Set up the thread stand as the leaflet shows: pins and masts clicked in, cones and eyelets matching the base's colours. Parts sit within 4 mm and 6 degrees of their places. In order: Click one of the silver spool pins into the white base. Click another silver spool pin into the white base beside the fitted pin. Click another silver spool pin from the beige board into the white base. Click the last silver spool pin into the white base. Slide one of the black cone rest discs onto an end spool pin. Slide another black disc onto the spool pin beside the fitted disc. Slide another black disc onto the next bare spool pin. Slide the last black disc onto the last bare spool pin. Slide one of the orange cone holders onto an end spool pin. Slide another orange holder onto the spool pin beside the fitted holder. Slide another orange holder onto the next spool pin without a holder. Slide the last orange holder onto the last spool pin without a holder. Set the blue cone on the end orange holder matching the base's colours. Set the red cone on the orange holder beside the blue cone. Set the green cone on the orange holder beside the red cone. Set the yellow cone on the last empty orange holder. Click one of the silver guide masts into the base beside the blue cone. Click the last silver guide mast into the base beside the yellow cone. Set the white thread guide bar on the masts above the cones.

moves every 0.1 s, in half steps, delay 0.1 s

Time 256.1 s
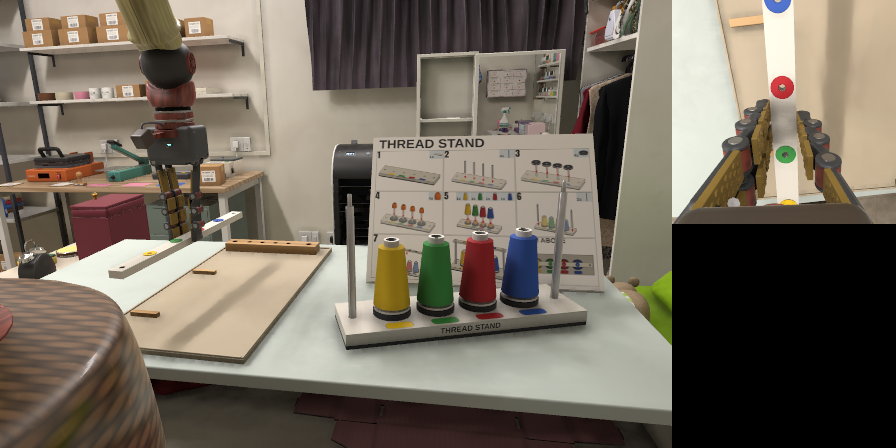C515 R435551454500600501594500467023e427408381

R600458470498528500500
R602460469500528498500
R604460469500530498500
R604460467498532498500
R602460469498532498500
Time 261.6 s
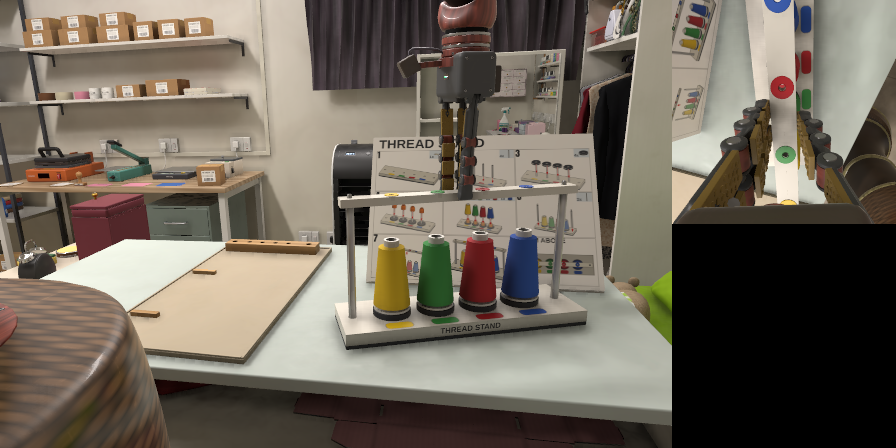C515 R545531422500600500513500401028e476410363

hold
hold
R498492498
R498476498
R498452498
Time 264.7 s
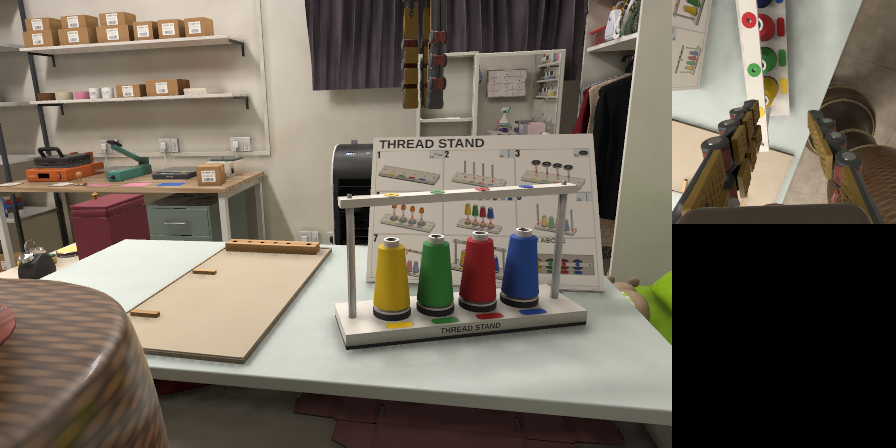C515 R529499409500600500513500401046e455391345

done
